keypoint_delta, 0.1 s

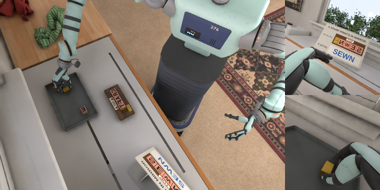R -344 863 435, 22 91 -37, -82 -3 -57, 14, tips 13 20 104, 13 57 105, 5 37 60. L 397 790 236, -92 36 14, 18 9 98, 81, tips 13 10 103, 18 -89 104, 3 -89 105. Base. Camera 1673, 4 90 43, 100 -4 0

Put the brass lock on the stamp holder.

R500489500489499492513500508t501504499i501496499m500500497 L500500500500500500500500500 B500500500
